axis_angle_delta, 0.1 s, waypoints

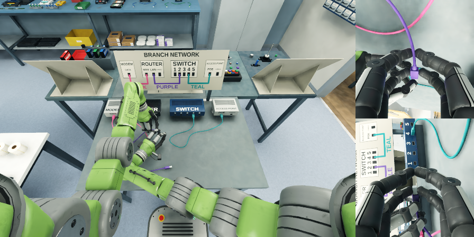R 511 90 76, 83 -53 -17, -17 5 -98, 0, tips 18 -7 146, 18 7 146, -18 11 146, -18 -10 146. L 540 142 74, -25 -25 -94, 94 -29 -18, 0, tips 18 7 147, 18 -10 147, -18 -14 147, -18 15 147. Base. Head 0 54. Camera 107 2 779, 59 0 -81, 0 -100 0

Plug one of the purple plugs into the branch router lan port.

right position: -0.1 0.0 0.0; rotation: -0.33 0.93 0.19 0.5; thumb: 0.0 0.3 -0.1; index: 0.0 -0.4 -0.2; middle: 0.0 -0.5 -0.2; ring: 0.0 0.3 -0.2
left position: 0.0 0.0 0.0; rotation: 0.33 -0.55 -0.77 0.5; gripper: 0.0; thumb: 0.0 -0.6 -0.1; index: 0.0 0.7 0.0; middle: 0.0 0.1 0.0; ring: 0.0 -0.1 0.0
base: 0.0 0.0 0.0
head: 0.3 -0.5
